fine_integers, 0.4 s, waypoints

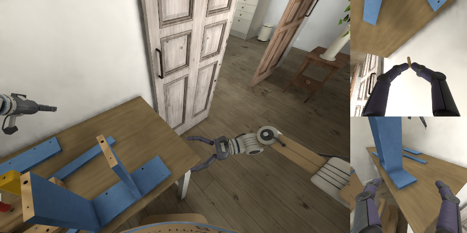R 371 -81 132, 0 97 -24, 100 0 0, 124, tips 0 -71 146, 0 70 147. L 501 472 283, 67 3 -74, 11 98 14, 3, tips 0 13 146, 0 -7 146. Base. Camera 94 -1 674, 66 -2 -75, -4 -100 0
37107,-8119,13166,-13852,-13854,-10863,12382,0,-7076,14628,0,6966,14711,50143,47178,28343,1946,24037,1170,334,0,1315,14568,0,-679,14618,0,0,0

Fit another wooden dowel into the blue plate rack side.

37142,-8127,13156,-13848,-13852,-10864,12394,0,-7068,14632,0,6974,14704,46945,44526,25396,6953,24983,2232,0,0,741,14363,0,180,14283,-1,0,3
